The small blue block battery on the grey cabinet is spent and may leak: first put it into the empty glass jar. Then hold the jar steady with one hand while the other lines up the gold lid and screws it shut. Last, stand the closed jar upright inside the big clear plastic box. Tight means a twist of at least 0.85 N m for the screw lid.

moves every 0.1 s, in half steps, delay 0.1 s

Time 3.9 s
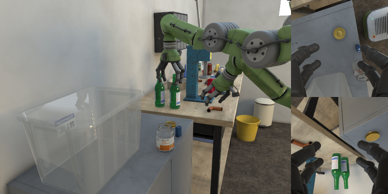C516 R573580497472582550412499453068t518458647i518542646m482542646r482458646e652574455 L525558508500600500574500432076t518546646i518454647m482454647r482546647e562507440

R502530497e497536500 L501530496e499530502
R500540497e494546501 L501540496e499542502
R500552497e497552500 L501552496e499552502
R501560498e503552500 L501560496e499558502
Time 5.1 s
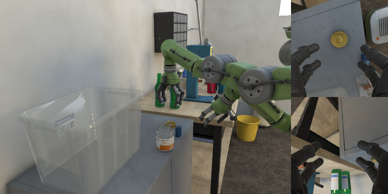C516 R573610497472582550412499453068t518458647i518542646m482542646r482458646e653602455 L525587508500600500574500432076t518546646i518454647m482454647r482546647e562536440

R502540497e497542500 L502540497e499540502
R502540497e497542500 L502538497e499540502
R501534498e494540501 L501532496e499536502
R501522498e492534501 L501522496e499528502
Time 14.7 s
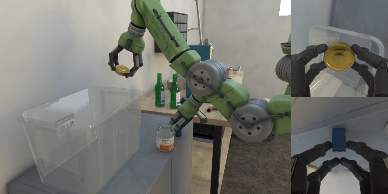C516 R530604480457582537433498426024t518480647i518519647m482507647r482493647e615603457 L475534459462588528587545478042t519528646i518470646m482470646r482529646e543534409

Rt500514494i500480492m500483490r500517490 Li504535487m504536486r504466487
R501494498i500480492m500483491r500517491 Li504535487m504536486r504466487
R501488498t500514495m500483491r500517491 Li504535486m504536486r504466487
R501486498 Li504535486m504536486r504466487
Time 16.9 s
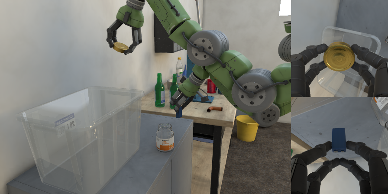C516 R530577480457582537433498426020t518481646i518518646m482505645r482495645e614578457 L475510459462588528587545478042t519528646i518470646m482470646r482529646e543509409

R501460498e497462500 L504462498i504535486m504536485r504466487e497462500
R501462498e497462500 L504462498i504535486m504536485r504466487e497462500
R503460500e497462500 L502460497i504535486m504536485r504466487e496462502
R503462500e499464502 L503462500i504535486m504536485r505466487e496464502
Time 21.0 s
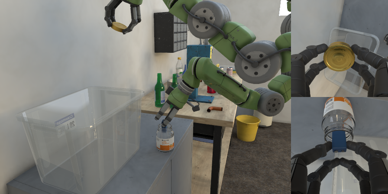C516 R511584453444582513474498403022t518481646i518519647m482506645r482494645e613569453 L474495459462588528587545478042t519528646i518470646m482470646r482529646e543494409

R504492498501500506500t500499500i500501500m500501500r500499500 Li506535486m506536485r506466487
R507492498503500510500t500498500i500502500m500502500r500498500 Li506535486m506536485r506466487
R508494499503500512500t500498500i500502500m500502500r500498500 Li506535486m506536485r506466487
R508494499503498515500t500493500i500507500m500511500r500489500 Li506535486m506536485r506466487
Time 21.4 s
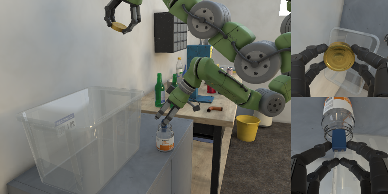C516 R511583453440579514475498403026t518479646i518521647m482508646r482492646e616571453 L474495459462588528587545478042t519528646i518470646m482470646r482529646e543494409

R510494497505498519500t500487501i500512500m500521501r500479501 Li506535486m506536485r506466487
R512498497507500521500t500483501i500515500m500525501r500475501 Li506535486m506536485r506466487
R514500495506500522500t500482501i500517500m500524501r500476501 Li506535486m506536485r506466487
R516504495506500522500t500482500i500518500m500521500r500479500 Li506535486m506536485r506466487
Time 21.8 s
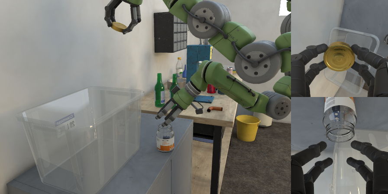C516 R512582452430570517475498403055t518463647i518534647m482530647r482470647e625575454 L475495459462588528587545478042t519528646i518470646m482470646r482529646e543494409

R516506495507500523500t500483500i500518500m500520500r500480500 Li506535486m506536485r506466487
R518510496507498523500t500490499i500511499 Li506535486m506536485r506466487
R519514495506498525500t500497499 Li506535486m506536485r506466487
R522518494506500525500t500502500 Li506535486m506536485r506466487
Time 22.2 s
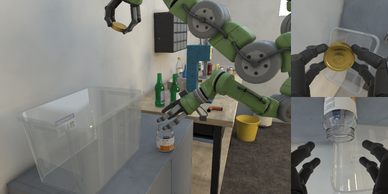C516 R515584452420556519476499403092t518445647i518553647m482552647r482448647e637579456 L475495459462588528587545478042t519528646i518470646m482470646r482529646e543494409

R522520494506500522500t500502500 Li506535486m506536485r506466487
R521520496506500522500 Li506535486m506536485r506466487
R518518496507500521500 Li506535486m506536485r506466487
R518516493505500516500 Li506535486m506536485r506466487
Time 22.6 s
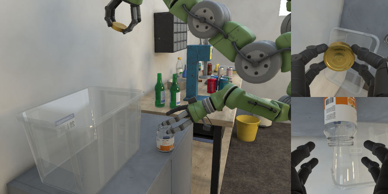C516 R519588451412542521476499403090t518447647i518553646m482553647r482447647e648581459 L475495459462588528587545478042t519528646i518470646m482470646r482529646e543494409

R514512495503500515500 Li506535486m506536485r506466487
R511510496501498511500 Li506535486m506536485r506466487
Li506535486m506536485r506466487
R503500500502500501500 Li506535486m506536485r506466487
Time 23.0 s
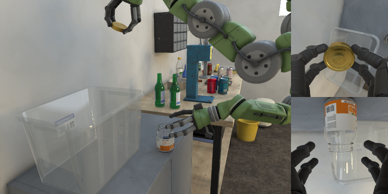C516 R522590450408533521477499403090t518447647i518553646m482553647r482447647e652581460 L475495459462588528587545478042t519528646i518470646m482470646r482529646e543494409

Li506535486m506536485r506466487
Li506535486m506536485r506466487
R496508499t500501500i500498500 Li506535486m506536485r506466487
R484534501t500507500i500489500m500491500r500509500 Li506535486m506536485r506466487
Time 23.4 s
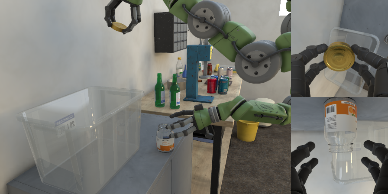C516 R521591450408533522477500403090t518447647i518553646m482553647r482447647e652581460 L475495459462588528587545478042t519528646i518470646m482470646r482529646e543494409

R478554503t500501500i500498500m500500499r500500499 Li506535486m506536485r506466487
R475556503t500507500i500490500m500490500r500510500 Li506535486m506536485r506466487
R480544502t500498500i500504500m500502500r500498500 Li506535486m506536485r506466487
R492524501 Li506535486m506536485r506466487
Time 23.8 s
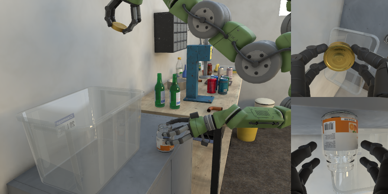C516 R516601451408533522477500403077t518453647i518545646m482547647r482453647e648582459 L475495459462588528587545478042t519528646i518470646m482470646r482529646e543494409

Rm500505500r500495500 Li506535486m506536485r506466487
Li506535486m506536485r506466487
Li506535486m506536485r506466487
Rt500507500i500495500m500496500r500504500 Li506535486m506536485r506466487
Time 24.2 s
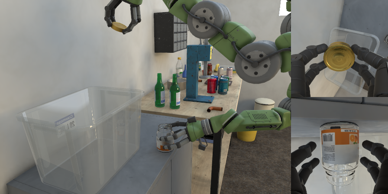C516 R516603451408533522477500403086t518449647i518551646m482551647r482449647e648583459 L475495459462588528587545478042t519528646i518470646m482470646r482529646e543494409

Li506535486m506536485r506466487
Ri500494500m500496500r500504500 Li506535486m506536485r506466487
Rt500501500i500495500m500496500r500504500 Lt498476492i506535486m506536485r506466487
Ri500495500m500495500r500505500 Li506535486m506536485r506466487
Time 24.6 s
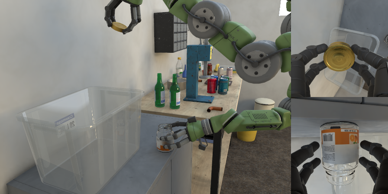C516 R516603451408533522477500403074t518456647i518545646m482547647r482453647e648583459 L474495459462588528587545478042t519528646i518470646m482470646r482529646e543494409

Rt500501500i500495500 Li506535486m506536485r506466487
Rt500503500i500495500m500495500r500505500 Li506535486m506536485r506466487
Rt500505500i500500501m500495500r500505500 Li506535486m506536485r506466487
Rt500505500i500501500m500495500r500500499 Li506535486m506536485r506466487
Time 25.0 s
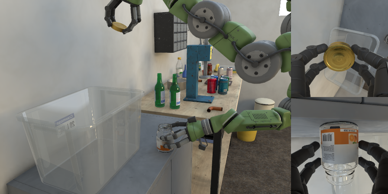C516 R516603451408533522477500403068t518457647i518541646m482541647r482457647e648583459 L475495459462588528587545478042t519528646i518470646m482470646r482529646e543494409

Rt500501500m500500499 Li506535486m506536485r506466487
Rt500502499i500492499m500494499r500505499 Li506535486m506536485r506466487
Rt500506499i500488499m500488498r500511499 Li506535486m506536485r506466487
R503492502500502500500t500508499i500486498m500486498r500513499 Li506535486m506536485r506466487
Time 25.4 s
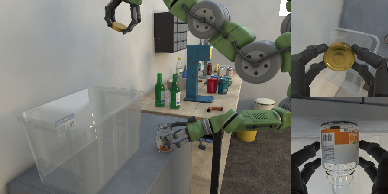C516 R516603451408533522477500403066t518459646i518541646m482540646r482458646e648583459 L475495459462588528587545478042t519528646i518470646m482470646r482529646e543494409

R506478515500504500500i500488499m500487499 Li506535486m506536485r506466487
R510468533500506500500t500508499i500489499m500488499r500513499 Li506535486m506536485r506466487
R517476553500512500500 Li506535486m506536485r506466487
R521490567500514500500 Li506535486m506536485r506466487
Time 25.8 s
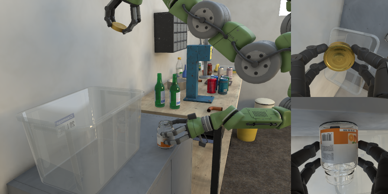C516 R517599456409533525474500404064t518460646i518540646m482539646r482458646e650582459 L474495459462588528587545478042t519528646i518470646m482470646r482529646e543494409

R521502567502514501500 Li506535486m506536485r506466487
R517510556502514501500 Li506535486m506536485r506466487
R511520534 Li506535486m506536485r506466487
R506522515 Li506535486m506536485r506466487
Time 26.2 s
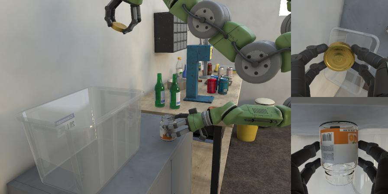C516 R521601470412533534464500407064t519460646i518540646m482539646r482458646e653582458 L475495459462588528587545478042t519528646i518470646m482470646r482529646e543494409

Li506535486m506536485r506466487
R501500498499502502500 Li506535486m506536485r506466487
L504498498i506535486m506536485r506466487
Li506535486m506536485r506466487
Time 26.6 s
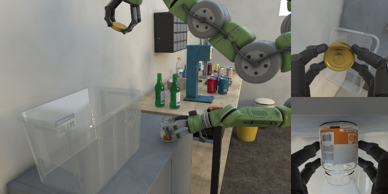C516 R521603470412533534463499407064t519460646i518540646m482539646r482458646e653582458 L475495459462588528587545478042t519528646i518470646m482470646r482529646e543494409

Rt500513498i500482497m500481497r500520497 L510510500i506535486m506536485r506466487
Rt500522496i500469493m500468492r500532493 L524536501501502498500i506535486m506536485r506466487
Rt500526494i500463490m500462489r500538490e498498499 L539564505503502500500i506535486m506536485r506466487e526568492
Rt500526494r500538490e498496499 L552584508506502499500i506535486m506536485r506466487e537588491
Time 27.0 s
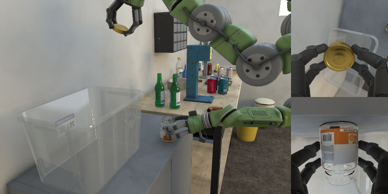C516 R521602470412533534463499407063t519461646i518540646m482539646r482459646e653582458 L478500459462588529587544477042t519528646i518470646m482470646r482529646e546502409

Re498496499 L558594510i506535486m506536485r506466487e540598491
Re498496499 L558598510504502498500i506535486m506536485r506466487e540600491
L558600510504502498500i506535486m506536485r507466487
L558600510502502497500i506535486m506536485r507466487
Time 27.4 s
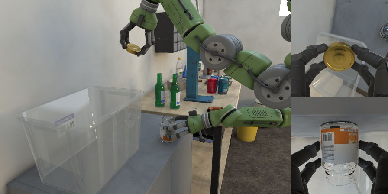C516 R521602470412533534463499407062t519461646i518539646m482539646r482460646e653581458 L491523462463587533586546478042t519528646i518470646m482470646r482529646e555524406

L557600511501500493500i506535486m506536485r507466487
L555598515494498488500i506535486m506536485r507466487
L553598516489496481500i506535486m506536485r507466487
L552598518483494477500i506535486m506536485r507466487
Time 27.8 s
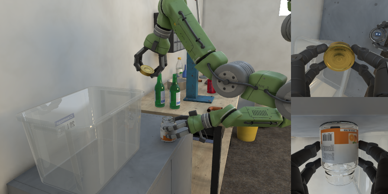C516 R521602470412533534463500407062t519461646i518539646m482539646r482460646e653581458 L501541464467589531589540478042t519528646i518470646m482470646r482529646e563538405

L550598521478494473500i506535486m506536485r507466487
L550598521475492470500i506535486m506536485r507466487
L548596520476490472500i506535486m506536485r507466487e506498522
L546596518476490472500i506535486m506536485r507466487
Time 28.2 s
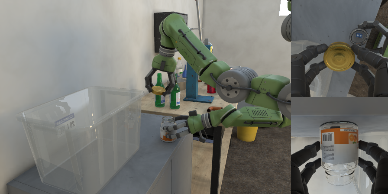C516 R521602470412533534463499407062t519461646i518539646m482539646r482460646e653581458 L513566469487598512597515479042t519528646i518470646m482470646r482529646e565540409

L542590515480492477500i506535486m506536485r507466487
L530578511487496485500i506535486m506536485r507466487
L516556505492498491500i507535486m506536485r507466487
L507526501i507535486m506536485r507466487
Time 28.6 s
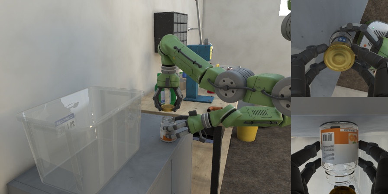C516 R521602471412533534463499407062t519461646i518539646m482539646r482460646e653580458 L520581471499600500598501482042t519528646i518470646m482470646r482529646e565543413

Li507535486m506536485r507466487
Li507535486m506536485r507466487
Li507535486m506536485r507466487
Li507535486m506536485r507466487
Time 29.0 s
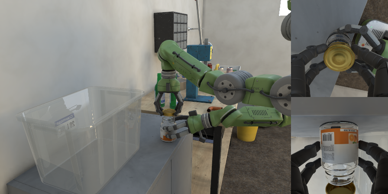C516 R521602470412533534463499407062t519461646i518539646m482539646r482460646e653580458 L520583471500600500598500483042t519528646i518470646m482470646r482529646e565543413

L501498498i507535486m506536485r507466487
Li507535486m506536485r507466487
L500498497i507535486m506536485r507466487
Li507535486m506536485r507466487
L501498498i507535486m506536485r507466487
Li507535486m506536485r507466487
Li507535486m506536485r507466487
L501510498i507535486m506536485r507466487
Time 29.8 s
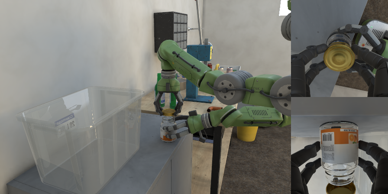C516 R521602470412533534463499407062t519461646i518539646m482539646r482460646e653580458 L520583471500600500598500482042t519528646i518470646m482470646r482529646e565543413

L500524500i507535486m506536485r507466487
L500528500i507535486m506536485r507466487
L501524498i507535486m506536485r507466487
L502518497i507535486m506536485r507466487
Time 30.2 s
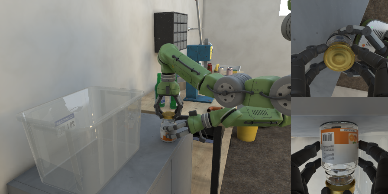C516 R521602470412533534463499407062t519461646i518539646m482539646r482460646e653580458 L520588471500600500598500482042t519528646i518470646m482470646r482529646e565547413

L502512497i507535486m506536485r507466487
Li507535486m506536485r507466487
L501502498t498475491i507535486m506536485r507466487
L501504498i507535486m506536485r507466487
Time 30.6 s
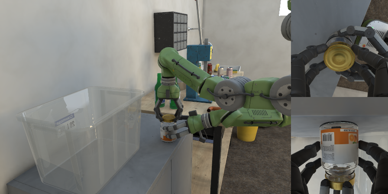C516 R521603470412533534463500407062t519461646i518539646m482539646r482460646e653580458 L520590471500600500598500483042t519528646i518470646m482470646r482529646e566548413

R503500500502500501500 L501506498i507534486m506536485r507466487
Li507534486m506536485r507466487
L501506498i507534487m506536485r507466487
Li507534487m506536485r507466487
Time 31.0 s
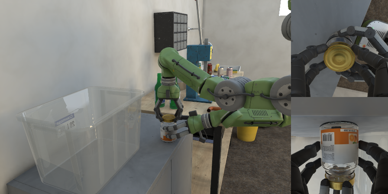C516 R521603470412533535463500407062t519461646i518540646m482539646r482460646e653580458 L520591471500600500598500483042t518529646i518471646m482470646r482530646e565548413

Li507534487m506536485r507466487
Li507534487m506536485r507466487
Li507534487m506536485r507466487
L501506498500502500500i507534487m506536485r507466487
L501506498500524500500i507534487m506536485r507466487
L501504498500554500500i507534487m506536485r507466487
L501504498500582500500i507534487m506536485r507466487
L501504498500602500500i507534487m506536485r507466487
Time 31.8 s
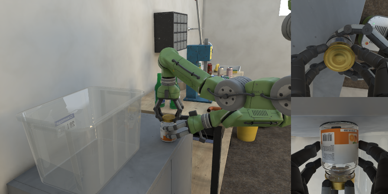C516 R521603470412533535463500407062t519461646i518540646m482539646r482460646e653580458 L520591471500600500591500458042t518529646i518471646m482470646r482530646e566547412

L501502498500612500500i507534487m506536485r507466487
L501502498500612500500i507534487m506536485r507466487
L501502498500612500500i506534487m506536485r507466487
L501502498499614502500i506534487m506536485r507466487
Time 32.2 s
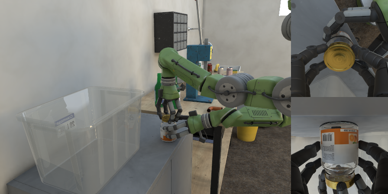C516 R521603471412533535463500407062t519461646i518539646m482539646r482460646e653580458 L520591471501600500524500403042t518529646i518471646m482470646r482530646e566544412

L501502498499614502500i506534487m506536485r507466487
L501502498500614500500i506534487m506536485r507466487
L500502500500612500500i506534487m506536485r507466487
L500502500500612500500i506534487m506536485r507466487
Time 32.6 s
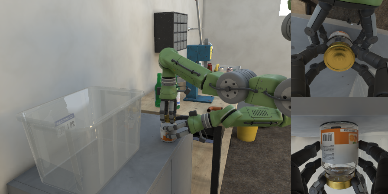C516 R521603471412533535463500407062t519461646i518539646m482539646r482460646e653580458 L520591471500600500445500416042t518529646i518471646m482470646r482529646e567541411

L503502500500614500500i506534487m506536485r506466487
L503502500500612500500i506534487m506536485r506466487
L503502500500612500500i506534487m506536485r506466487
L503502500500612500500i506534487m506536485r506466487
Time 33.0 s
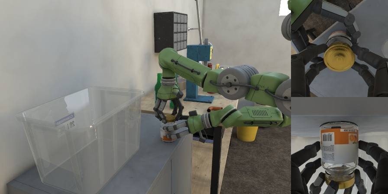C516 R521603471412533535463500407062t519461646i518539646m482539646r482460646e653580458 L520591471500600500404500473042t518529646i518471646m482470646r482529646e567537411

L503502500500600500500i506534487m506536485r506466487
L503502500500584500500i506534487m506536485r506466487
L503502500500570500500i506534487m506536485r506466487
L503502500500556500500i506534487m506536485r506466487
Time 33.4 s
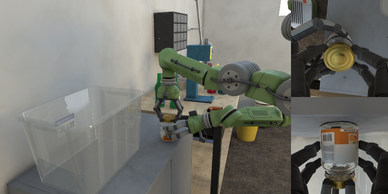C516 R521603471412533535463500407062t519461646i518539646m482539646r482460646e653580458 L520591471500600500408500540042t518528646i518471646m482470646r482529646e567535410

L503502500500546500500i506534487m506536485r506466487
L503502500500538500500i506534487m506536485r506466487
L503502500500536500500i506534487m506536485r506466487
L503502500501534498500i506534487m506536485r506466487
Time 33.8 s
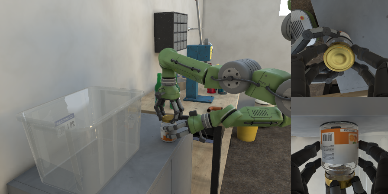C516 R521603471412533535463500407062t519461646i518539646m482539646r482460646e653580458 L520591471499600500426500567042t518528646i518470646m482470646r482529646e567534410

L501502498501534498500i506534487m506536485r506466487
L501502498500534500500i506534487m506536485r506466487
L503502500500534500500i506534487m506536485r506466487
L504502498500534500500i506534487m506536485r506466487
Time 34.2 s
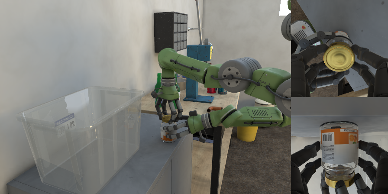C516 R521603471412533535463500407062t519461646i518539646m482539646r482460646e653580458 L520591471500600500445500584042t518528646i518470646m482470646r482529646e567533410

L504502498500534500500i506534487m506536485r506466487
Ri501463489m501462489r501538489 L503504500500534500500i506534487m506536485r506466487
L501504498500534500500i506534487m506536485r506466487
L502502497500534500500i506534487m506536485r506466487
